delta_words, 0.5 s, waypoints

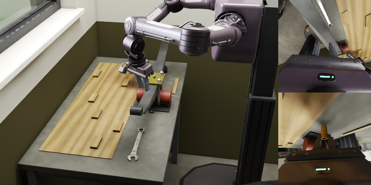R 29 935 1831, 37 75 -56, 83 0 55, 21. L 13 736 1405, 18 97 17, -70 0 72, 29. Base. Camera 988, 0 48 88, 100 1 0

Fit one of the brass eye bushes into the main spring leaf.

R down 8 close 20 L right 0 B500500500
